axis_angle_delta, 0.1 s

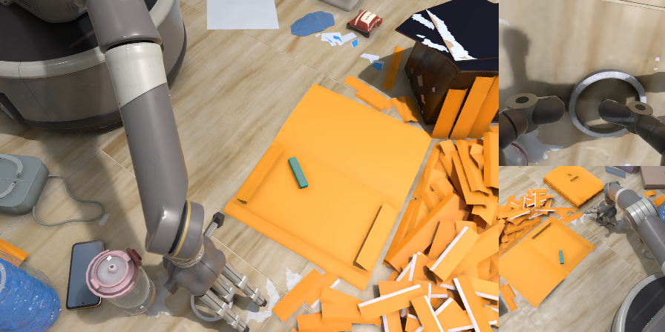R 726 -291 26, 5 1 -100, 99 9 6, 31, tips 0 -28 158, 30 124 157, 0 26 160, -30 122 159. Camera 942 -400 835, -33 41 -85, 79 62 -1

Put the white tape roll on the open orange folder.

position: -0.3 -0.4 -0.4; rotation: 0.00 0.00 -1.00 7.0; gripper: 2.1; thumb: 0.0 0.5 0.0; index: 0.0 0.0 0.0; middle: 0.0 -0.5 0.0; ring: 0.0 0.4 -0.4
